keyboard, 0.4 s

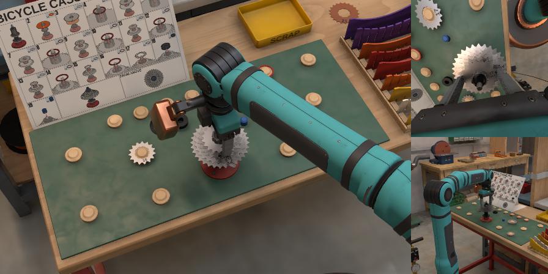R 8 1023 664, 0 100 0, 37 0 -93, 75. Camera 1143, -2 84 54, 100 2 0

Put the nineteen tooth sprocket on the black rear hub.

> z14
